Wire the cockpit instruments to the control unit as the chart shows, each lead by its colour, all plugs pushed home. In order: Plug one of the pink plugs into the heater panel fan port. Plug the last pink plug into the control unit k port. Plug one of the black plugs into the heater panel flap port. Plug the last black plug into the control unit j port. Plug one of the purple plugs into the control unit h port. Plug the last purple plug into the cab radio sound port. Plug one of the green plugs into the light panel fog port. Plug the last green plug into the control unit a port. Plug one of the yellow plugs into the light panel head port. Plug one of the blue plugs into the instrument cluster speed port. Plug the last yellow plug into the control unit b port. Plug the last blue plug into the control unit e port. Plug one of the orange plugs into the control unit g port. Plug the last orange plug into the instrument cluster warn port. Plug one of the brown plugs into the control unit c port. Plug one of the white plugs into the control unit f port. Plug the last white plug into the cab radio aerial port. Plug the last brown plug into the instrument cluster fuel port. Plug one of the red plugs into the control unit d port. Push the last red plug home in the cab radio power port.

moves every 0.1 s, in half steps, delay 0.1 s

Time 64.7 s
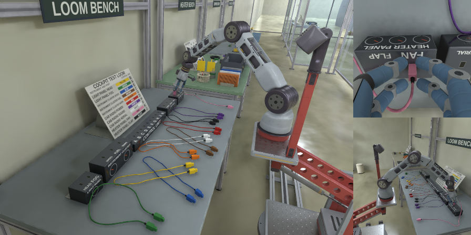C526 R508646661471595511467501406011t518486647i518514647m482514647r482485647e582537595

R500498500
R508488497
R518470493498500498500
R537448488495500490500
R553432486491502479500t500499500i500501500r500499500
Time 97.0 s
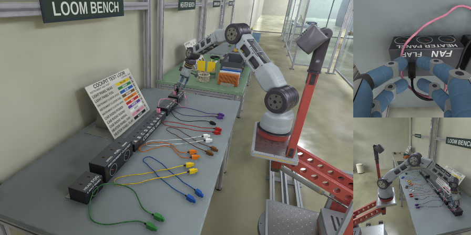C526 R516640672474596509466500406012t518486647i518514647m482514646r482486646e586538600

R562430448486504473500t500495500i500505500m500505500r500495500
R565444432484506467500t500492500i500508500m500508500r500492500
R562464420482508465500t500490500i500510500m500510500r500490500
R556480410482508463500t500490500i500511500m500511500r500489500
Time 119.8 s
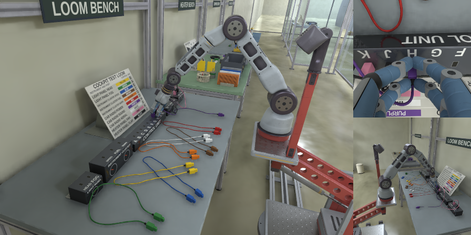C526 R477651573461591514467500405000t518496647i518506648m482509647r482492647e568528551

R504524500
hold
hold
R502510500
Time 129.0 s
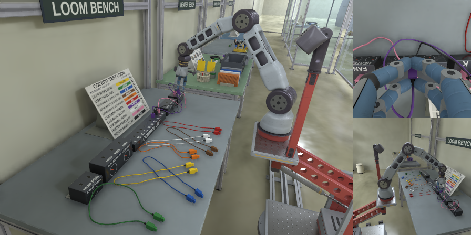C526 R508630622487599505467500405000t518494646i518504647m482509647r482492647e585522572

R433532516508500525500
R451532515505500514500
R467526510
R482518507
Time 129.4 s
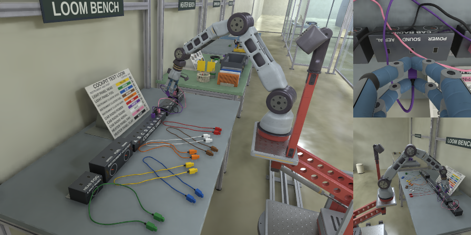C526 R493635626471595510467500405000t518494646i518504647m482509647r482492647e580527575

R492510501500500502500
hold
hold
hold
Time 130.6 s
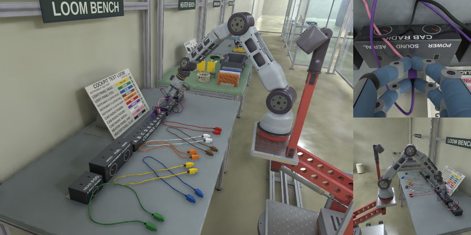C526 R494645623456589515467500405000t518494646i518504647m482509647r482492647e581526575

R498506506
R495502512
R493500518
R491500519
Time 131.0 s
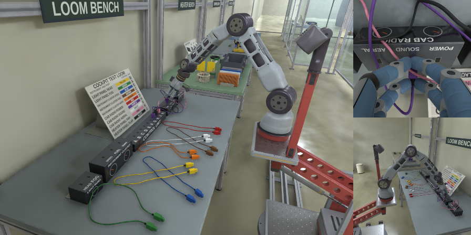C526 R494646624456589515467500405000t518494646i518504647m482509647r482492647e580527575

R491500519
R493502516
R493500516
R493500514
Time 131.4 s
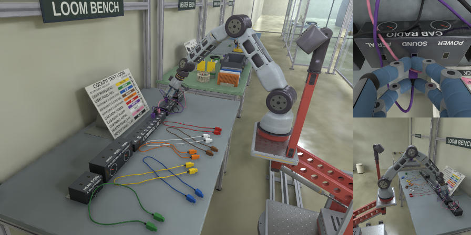C526 R492646628456589515468500405000t518494646i518504647m482509647r482492647e578529577

Ri500484491
R500500502
R505500492
R509500485
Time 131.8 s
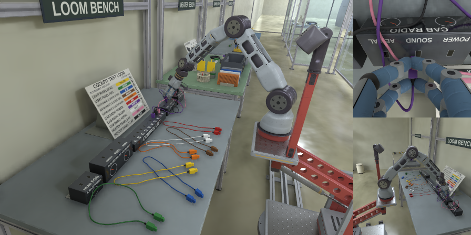C526 R491646629456589515468500405000t518494646i518504646m482509647r482492647e578530578

R511500483
R511502485
hold
R498504496500500500500
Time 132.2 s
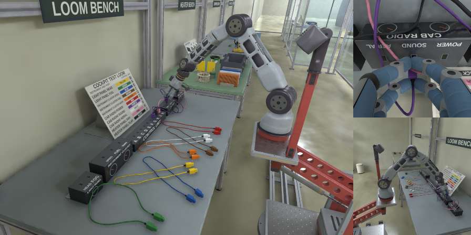C526 R493646627456588515467500405000t518494646i518504646m482509647r482492647e579528577

R494506502
R494504502
R490504503
R488504503
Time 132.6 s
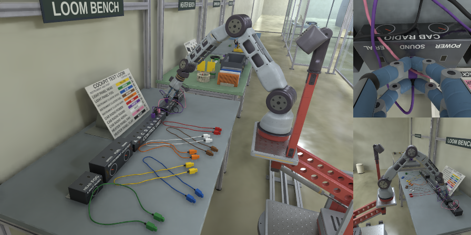C526 R493647626456588515467500405000t518494646i518504646m482509647r482492647e579528577

R492508503
R500506500
R510506497
R518502493
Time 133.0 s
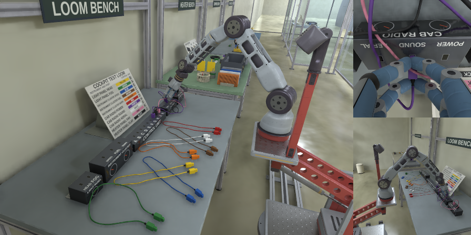C526 R491648627456588515467500405000t518494646i518504646m482509647r482492647e577530577

R522502493
R520504493
hold
hold
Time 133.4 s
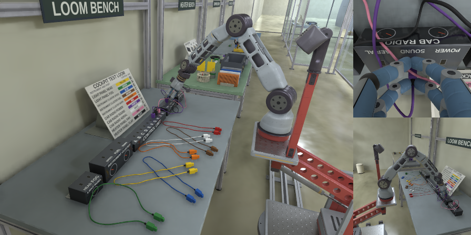C526 R495648626455588516467500405000t518494646i518504646m482509647r482492647e580528577

hold
R502510500
R504516498
R504522498
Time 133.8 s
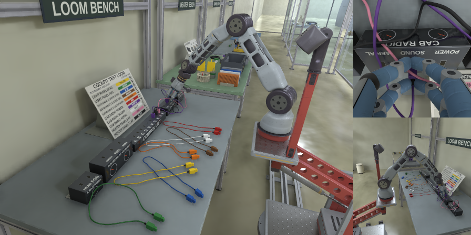C526 R495648625455588516467500405000t518494646i518504646m482509647r482492647e580528576

R504526498
R502526500
R502524500
R502524500
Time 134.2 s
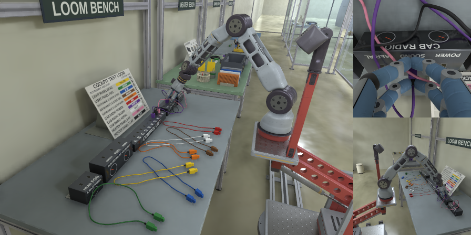C526 R495649625455588516467500405000t518494646i518504646m482509647r482492647e579528577

Rm500480491
hold
hold
R500510500
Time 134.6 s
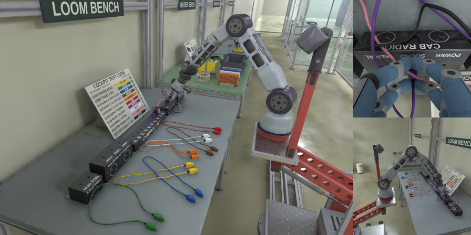C526 R495649625454587516467500405000t518494646i518504646m482510647r482492647e579528577

R500498500i500484492r500518491
R500496500t500506497i500490495m500486494r500513494
R500494500t500498499i500501498m500496497r500502497
Rt500493500i500509500m500504499r500495499
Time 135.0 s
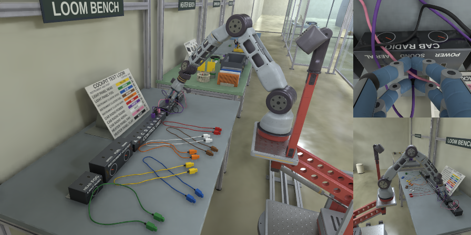C526 R495649625456588515467500405000t518493646i518505646m482510647r482492647e579528577

Rm500505499r500494499
Rt500495501i500507501m500505500r500494500
Rr500497501
Rm500501500
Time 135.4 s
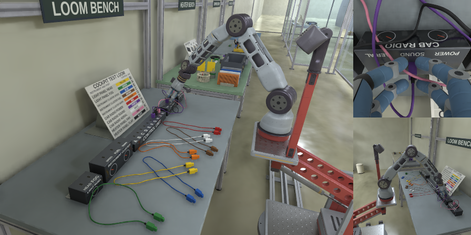C526 R495648625456588515467500405010t518487646i518513646m482514646r482486646e579528577

hold
R502498500m500499500
R508486499498500498500
R517472493498500494500
R528450478495500486500
R539434463493500478500
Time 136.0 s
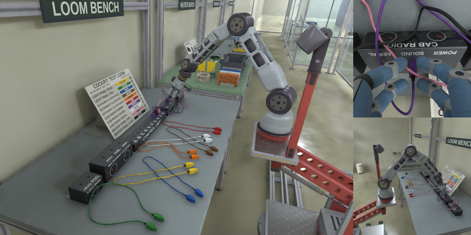C526 R497646625457589515467500405011t518486647i518514646m482514646r482486647e581526575

R546428445492500471500
R545436429490500469500
R542444417488500465500
R538448408486500463500
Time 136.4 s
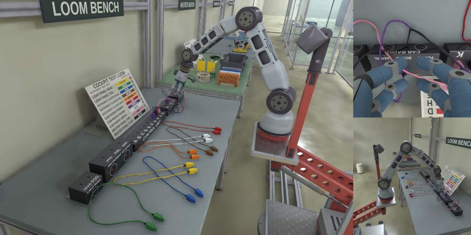C526 R506633614474596509467500405011t518486647i518514646m482514646r482486647e589518567

R537454402486500463500
R535460400486500463500
R533464400486500463500
R531466398486500463500
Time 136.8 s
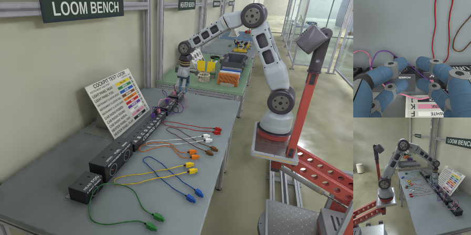C526 R515623594498600501467501405011t518486647i518514646m482514646r482486647e591515559

R533466398486500465500
R531466402488500469500
R528470416490500473500
R523476429491500479500
